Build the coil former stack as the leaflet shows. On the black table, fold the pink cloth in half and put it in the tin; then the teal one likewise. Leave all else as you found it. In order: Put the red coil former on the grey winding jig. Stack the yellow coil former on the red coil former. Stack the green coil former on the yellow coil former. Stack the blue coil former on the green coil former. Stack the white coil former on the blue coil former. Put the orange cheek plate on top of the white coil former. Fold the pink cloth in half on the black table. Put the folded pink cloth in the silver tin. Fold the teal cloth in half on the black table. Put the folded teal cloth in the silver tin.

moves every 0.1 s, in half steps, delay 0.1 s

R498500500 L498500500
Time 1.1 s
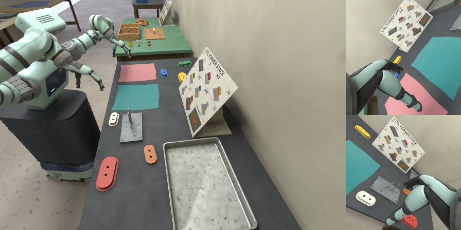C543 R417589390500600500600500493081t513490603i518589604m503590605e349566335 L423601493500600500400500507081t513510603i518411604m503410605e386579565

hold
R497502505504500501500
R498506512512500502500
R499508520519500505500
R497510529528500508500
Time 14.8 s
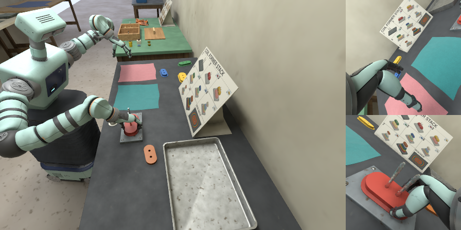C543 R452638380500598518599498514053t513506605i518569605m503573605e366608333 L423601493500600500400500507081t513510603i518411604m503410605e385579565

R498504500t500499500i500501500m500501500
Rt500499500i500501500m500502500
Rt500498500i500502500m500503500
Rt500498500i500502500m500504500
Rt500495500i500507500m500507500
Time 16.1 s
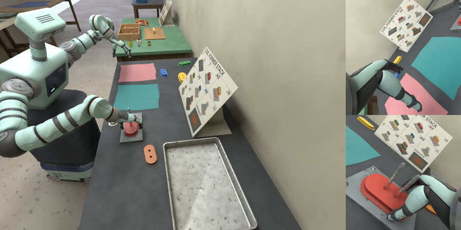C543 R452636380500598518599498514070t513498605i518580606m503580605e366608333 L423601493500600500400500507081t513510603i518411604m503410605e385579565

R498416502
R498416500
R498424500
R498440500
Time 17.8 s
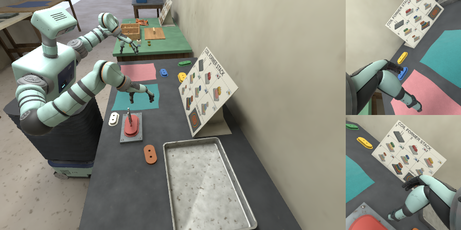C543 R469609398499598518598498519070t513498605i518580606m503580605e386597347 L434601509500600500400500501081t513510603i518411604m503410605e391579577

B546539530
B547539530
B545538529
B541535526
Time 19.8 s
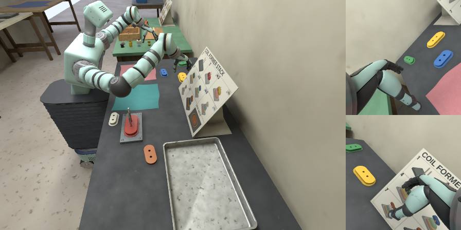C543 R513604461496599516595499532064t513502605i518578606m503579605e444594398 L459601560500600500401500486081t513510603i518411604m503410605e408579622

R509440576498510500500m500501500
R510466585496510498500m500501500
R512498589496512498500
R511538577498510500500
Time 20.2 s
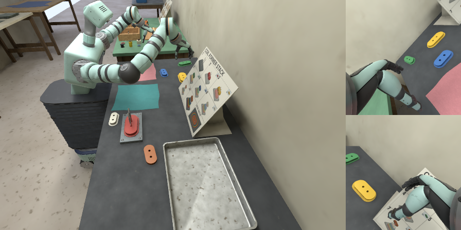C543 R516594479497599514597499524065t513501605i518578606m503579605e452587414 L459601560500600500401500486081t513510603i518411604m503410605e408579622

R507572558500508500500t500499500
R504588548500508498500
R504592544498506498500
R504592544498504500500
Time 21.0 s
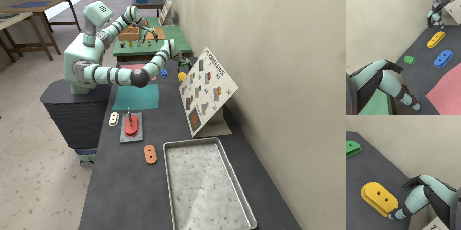C543 R519630500498599512599500515067t513500605i518579606m503579605e459601428 L459601560500600500401500486081t513510603i518411604m503410605e408579622

R498530504
R498514500
R498506498
R498504498
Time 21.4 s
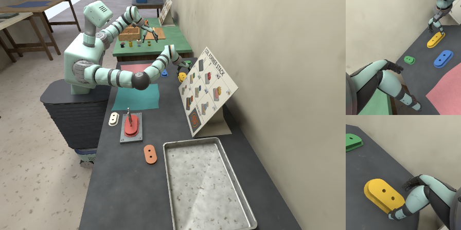C543 R519636502498599512599500514067t513500605i518579606m503579605e460606429 L459601560500600500401500486081t513510603i518411604m503410605e408579622

hold
hold
R498500500
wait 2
R500504502
R502510504
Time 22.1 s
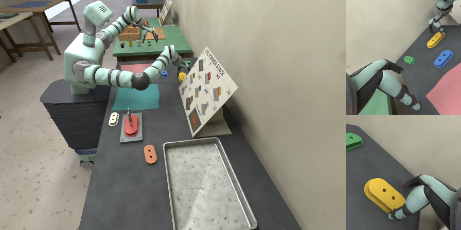C543 R519636502498599512599500514067t513500605i518579606m503579605e460606429 L459601560500600500401500486081t513510603i518411604m503410605e408579622

R502518504
R500524502t500502500i500498500m500497500
R498522500t500504500i500496500m500495500
R498516500m500495500
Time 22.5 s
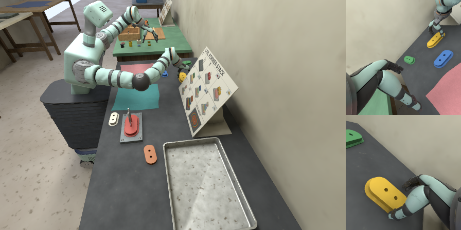C543 R520640502498599512599500514066t513500605i518578606m503578605e460608430 L459601560500600500401500486081t513510603i518411604m503410605e408579622

R498510500t500504500i500496500m500495500
R498508500t500504500i500496500m500495500
R498506500i500496500m500495500
R498504500t500504500i500496500m500495500
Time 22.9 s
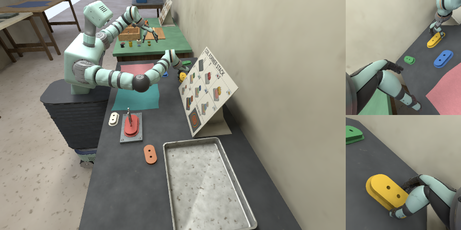C543 R520643502498599512599500514056t513504605i518573606m503572605e459610430 L459601560500600500401500486081t513510603i518411604m503410605e408579622

Rt500504500i500496500m500495500
R496504500498500500500i500496500
Rt500499500i500496500m500495500
Ri500495500m500499500
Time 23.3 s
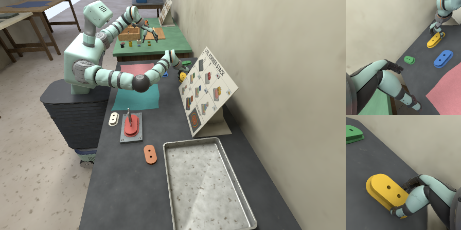C543 R520643502499599512599500514050t513508605i518569606m504571605e459610430 L459601560500600500401500486081t513510603i518411604m503410605e408579622

Rt500509499i500494499m500497499
Rt501520497i500488498m500493499
Rt502529494i499483496m500490498
R498502498t502527495
R498500498t502528494i499481496m500487498
R498492498
R498476498
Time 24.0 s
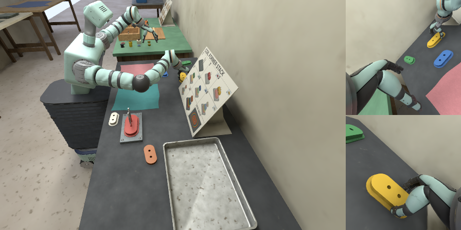C543 R520643502499599511599500514047t513509605i517566605m504571605e460610430 L459601560500600500401500486081t513510603i518411604m503410605e408579622

R498450500
R496428500
R496412496
R494406490500498500500
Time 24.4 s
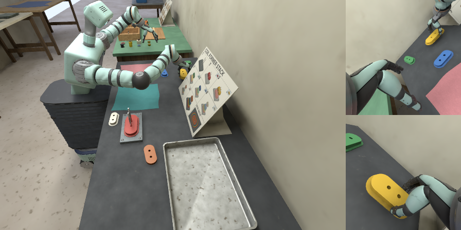C543 R520634502499599511599500514047t513508605i517566605m503570605e460605430 L459601560500600500401500486081t513510603i518411604m503410605e408579622

R489406479500494500500
R483408469500490500500
R480416455500486500500
R475426443500484500500
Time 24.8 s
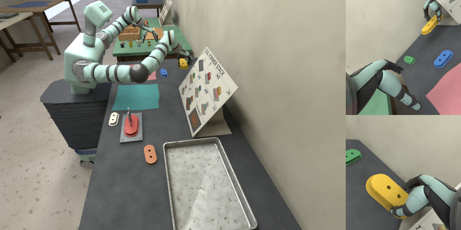C543 R518613498498599511598500518047t513508605i517566605m503570605e459594428 L459601560500600500401500486081t513510603i518411604m503410605e408579622

R469444431500480500500
R464466420500476500500
R462494412500474500500
R462516410500474500500
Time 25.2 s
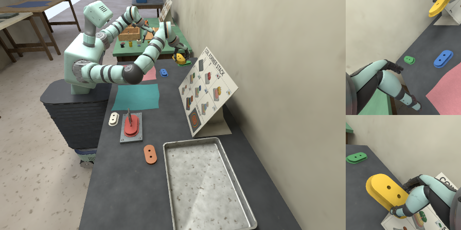C543 R512601484497599511594499533047t513508605i517566605m503570605e454590415 L459601560500600500401500486081t513510603i518411604m503410605e408579622

R462528412500476502500
R462530416500476502500t501530494i500483497m500489498
R465530422500476502500
R469526431500480502500
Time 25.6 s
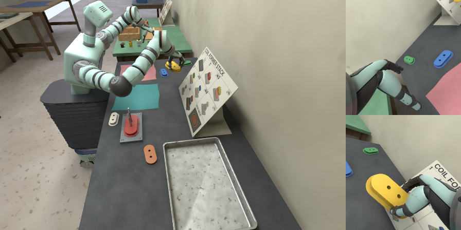C543 R503605465495599510587499550047t513508605i517566605m503570605e443595397 L459601560500600500401500486081t513510603i518411604m503410605e408579622

R478518451500486502500
R485512471498490500500
R493506486
hold
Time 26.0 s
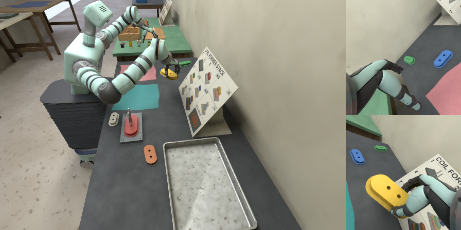C543 R499609453494599509580499560047t512508605i518566605m503570605e435596389 L459601560500600500401500486081t513510603i518411604m503410605e408579622

hold
hold
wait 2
R498502500
hold
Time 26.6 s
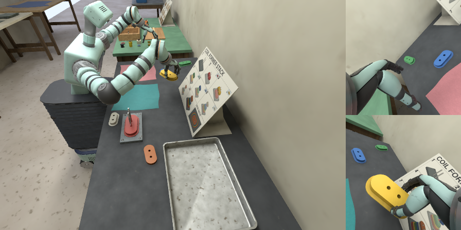C543 R498610453494599509580499560047t512508605i518566605m503570605e434596388 L459601560500600500401500486081t513510603i518411604m503410605e408579622

hold
hold
B500500497
B499500487
B498499472
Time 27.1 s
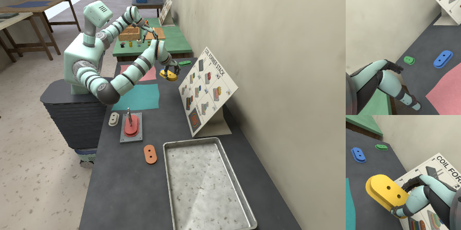C543 R498610452494599509580500560047t512508605i518566605m503570605e434597388 L460601559500600500401500487081t513510603i518411604m503410605e408579622

B497499458
B496499447
B496499438
Rt503529494 B495499432
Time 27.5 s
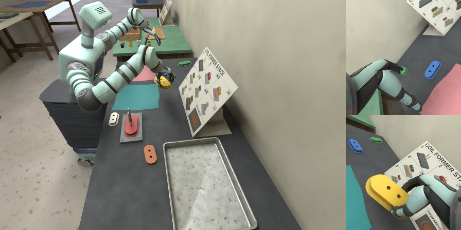C543 R489610430495599510588499548047t512508605i518566605m503570605e419597377 L466601541500600500400500500081t513510603i518411604m503410605e421579613

B495499430
B495498430
B495498433
B496499440
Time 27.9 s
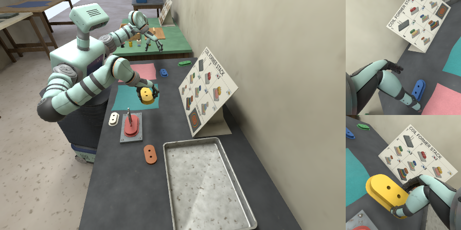C543 R468610399498599511596499528047t513508605i518566605m503570605e389597363 L470601513500600500402500522081t513510603i518411604m503410605e441579592

B497499450
B497499462
B498500476
B499500490
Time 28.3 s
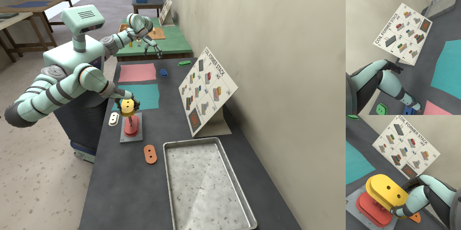C543 R452610381499599511599499515047t513508605i518566605m503570605e366597356 L469601494500600500406500535081t513510603i518411604m503410605e453579575

hold
hold
hold
hold
R504508504502500499500
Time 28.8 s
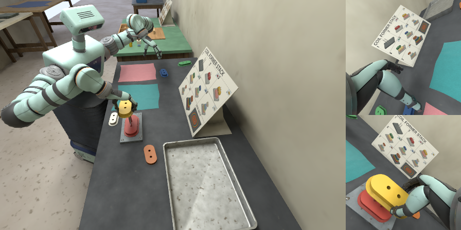C543 R451610381499599511599499514047t513508605i518566605m503570605e363597356 L469601493500600500407500536081t513510603i518411604m503410605e454579573

R510516506504498498500
R507522505504498498500
R502524504
R499524503
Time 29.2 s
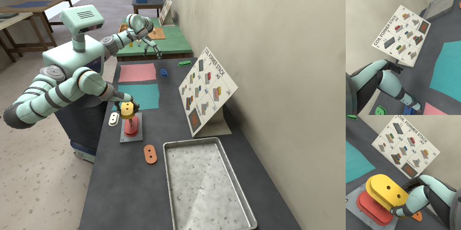C543 R452613381500599513599498514047t513508605i518566605m503570605e364599356 L469601493500600500407500536081t513510603i518411604m503410605e454579573

R496526502
R498540501
R500554500
R498564501
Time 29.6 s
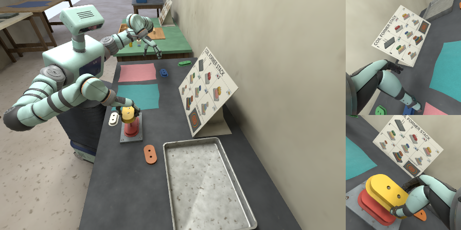C543 R452620382500599513599498515047t513508605i518565605m503570605e362601355 L469601493500600500407500536081t513510603i518411604m503410605e454579573

R498566501
R499550503
R499532503t502523497i500488498m500492499
R498518501t501508500i500496500m500497500
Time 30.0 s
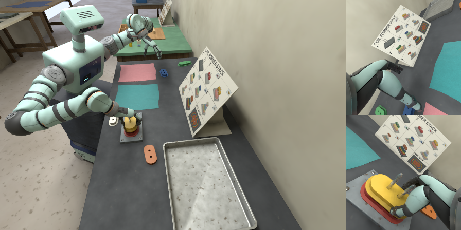C543 R452633382500599513599498515047t513508605i518565605m503570605e360607355 L469601493500600500407500536081t513510603i518411604m503410605e454579573

Rt500499500i500501500m500501500
R498502501i500501500m500502500
Rt500498500i500502500m500503500
Rt500497500i500502500m500504500
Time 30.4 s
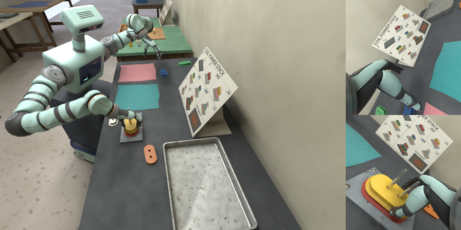C543 R452635382500599513599498515050t513506605i518567606m503570605e360608355 L469601493500600500407500536081t513510603i518411604m503410605e454579573

Rt500494500i500507500m500507500
Rt500492499i500510500m500508500
Ri500508500m500505500
Rt499495499m500501500
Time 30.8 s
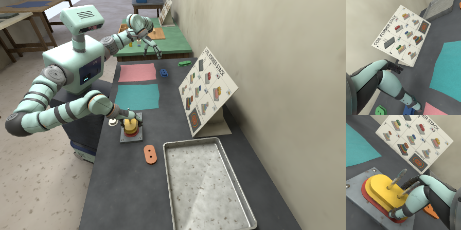C543 R452636382500599513599498515063t513501605i518575606m503578605e360608355 L469601493500600500407500536081t513510603i518411604m503410605e454579573

R498492501t499499500 L503502505500502500500t500495501i500505501m500506500
R498480501t500502500 L510506515502504499500t500489501i500511501m500511500
R498458501 L522514534502510499500t500492501i500512501m500512500
R499430503t500503500 L538522553504516498500t500494500i500505500m500505500
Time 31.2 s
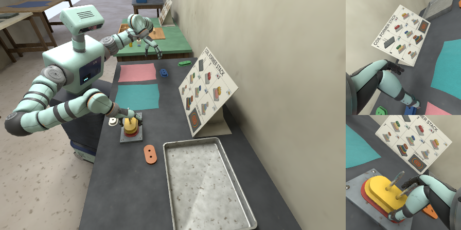C543 R452633382500599513599498515066t513499604i518577606m503578605e360607355 L471602495500600501408500538072t513503605i518419606m503418605e454580574

R499414503 L550528569505520497500t500496500i500503500m500504500
R498410501 L557532579504524496500t500496500m500501500
R498424501 L558534580504526496500t500487501i500509501m500505500
R498448501 L558534580506526495500t500497500i500501500m500501500
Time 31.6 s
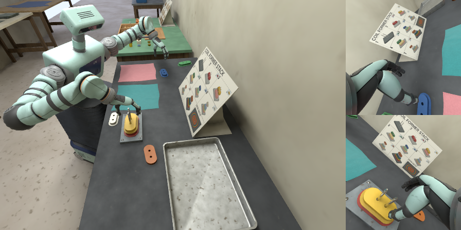C543 R452614382500599513599498515064t513501604i518577606m503578605e363600356 L482608511502600504415500553062t513498605i518424606m503423605e446586589

R497474499 L560534579506526495500t500490500i500505500m500504500
R497490499 L560532579506526495500t500505499i500497499m500499500
L560532579506524495500
L558534580506524495500
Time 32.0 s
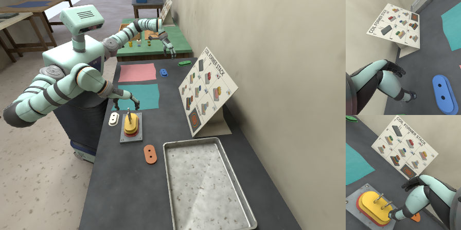C543 R452609382500599513599498515064t513501604i518577606m503578605e365597356 L496615528506600507427500568054t513492605i518427606m504425605e434585598

L558534580505526493500t500503500
L558534580505526493500
L558534580505526493500
L558534580505526493500
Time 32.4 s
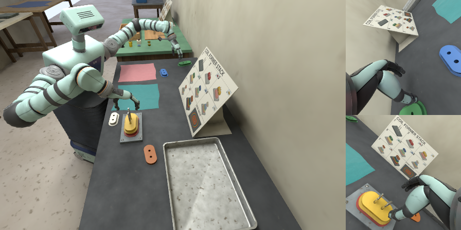C543 R452609382500599513599498515064t513501604i518577606m503578605e365597356 L510623546512599508441500581060t513497604i518425605m504424605e431584600

L555538573504524494500
L548546563504520494500
L531544545504514496500
R498500501 L513532521504508498500
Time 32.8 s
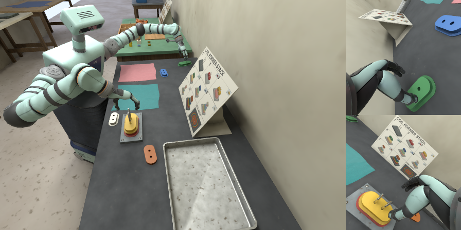C543 R452609382500599513599498515064t513501604i518577606m503578605e365597356 L522632561517598508455501590060t513497605i518425605m504424605e436592599

L502518504
L497510499
L497506499
L498504501
